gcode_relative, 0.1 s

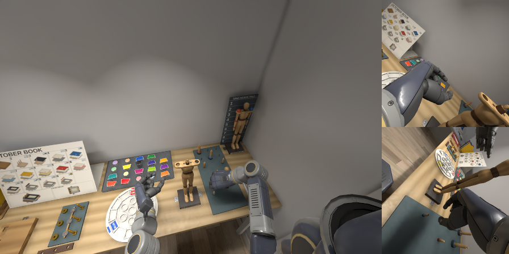R 407 -211 925, 30 -1 -95, 10 99 2, 13, tips 15 27 125, 15 66 125, 7 44 74, -10 40 66, -22 39 60. L 428 49 1077, 72 -61 -34, -65 -76 0, 17, tips 15 -24 124, 15 -69 126, 6 -43 75, -10 -40 66, -22 -39 60. Base. Camera 113 -18 1634, 71 -16 -69, -21 -98 0

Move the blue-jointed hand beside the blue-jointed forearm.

T1 G91 G1 X-2.4 Y-0.2 Z-16.4 A-0.6 B-0.7 C2.0 S12.2
T2 G91 G1 X0.0 Y0.0 Z0.0 A0.0 B0.0 C0.0 S17.0
